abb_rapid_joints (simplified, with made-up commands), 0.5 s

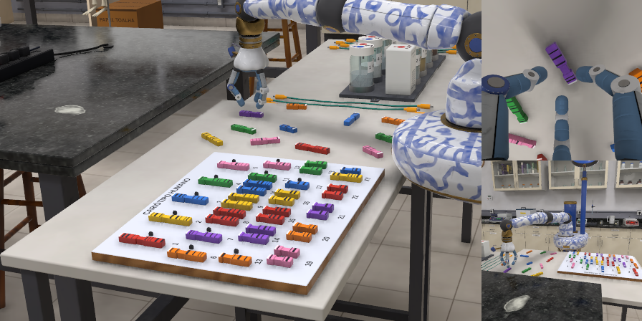R joints 10 81 -57 31 57 80 117, 675 -252 897, 3 -2 -100, -89 -46 -2, 41, tips 0 -28 147, 24 14 147, -25 15 147. Torso joints 579. Base. Camera -128 1631 1506, 38 -85 -35, -92 -39 -5
MoveAbsJ [9.5,80.9,-57.5,30.7,57.2,80.1,117.3], v10, fine, tool0;
g_MoveTo 40.7;
Set_thumb [0.0,-28.3,146.6];
Set_index [24.3,14.1,146.7];
Set_middle [-24.7,14.5,146.8];
Set_torso [578.5];
Set_base [0.0,0.0,0.0];

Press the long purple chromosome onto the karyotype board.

MoveAbsJ [9.5,81.9,-57.0,30.9,57.3,78.7,117.1], v10, fine, tool0;
g_MoveTo 40.5;
Set_thumb [0.0,-28.0,146.6];
Set_index [24.4,14.1,146.6];
Set_middle [-24.8,14.6,146.7];
Set_base [0.0,-0.1,0.0];
